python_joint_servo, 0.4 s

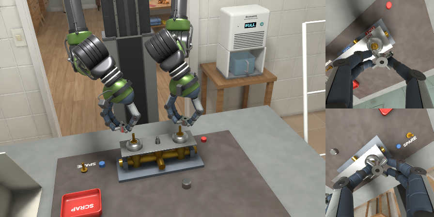R joints -7 16 102 29 -90 137, 577 -107 186, -1 -1 -100, -54 -84 2, 29, tips 0 -23 145, 12 23 146, -12 22 146. L joints -22 23 92 -37 -99 -119, 594 82 185, -1 -1 -100, 64 77 -2, 29, tips 0 23 145, 12 -23 146, -12 -22 146. Torso joints 790. Base. Camera 1346 -131 693, -84 17 -51, 22 98 -4
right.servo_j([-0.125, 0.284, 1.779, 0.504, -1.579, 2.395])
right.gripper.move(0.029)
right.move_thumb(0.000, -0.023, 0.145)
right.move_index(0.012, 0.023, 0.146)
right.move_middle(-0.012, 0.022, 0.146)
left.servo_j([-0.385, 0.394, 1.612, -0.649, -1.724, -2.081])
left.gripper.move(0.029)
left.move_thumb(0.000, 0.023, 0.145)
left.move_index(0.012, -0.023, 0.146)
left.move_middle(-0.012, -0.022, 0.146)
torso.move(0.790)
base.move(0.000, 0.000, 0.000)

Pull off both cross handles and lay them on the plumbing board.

right.servo_j([0.048, 0.243, 1.666, 0.538, -1.482, 2.260])
right.gripper.move(0.014)
right.move_thumb(0.000, -0.015, 0.142)
right.move_index(0.012, 0.016, 0.144)
right.move_middle(-0.012, 0.015, 0.144)
left.servo_j([-0.286, 0.494, 1.257, -0.630, -1.494, -1.964])
left.gripper.move(0.014)
left.move_thumb(0.000, 0.015, 0.143)
left.move_index(0.012, -0.017, 0.145)
left.move_middle(-0.012, -0.017, 0.144)
